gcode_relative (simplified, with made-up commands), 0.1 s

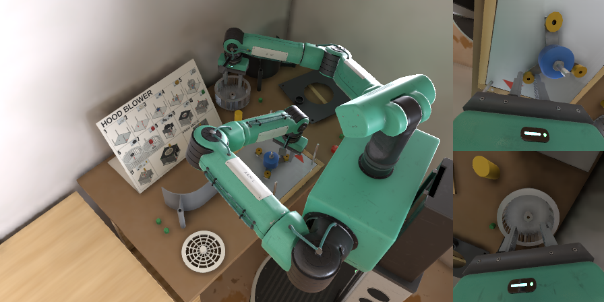R 686 -373 86, 0 0 -100, 96 27 0, 48. L 342 -207 35, 0 0 -100, 100 -2 0, 24. Base. Camera 52 632 1277, 32 -48 -81, -83 -55 0

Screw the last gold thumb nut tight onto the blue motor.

T2 G91 G1 X0.0 Y0.0 Z0.0 A0.0 B0.0 C0.0 S0.0
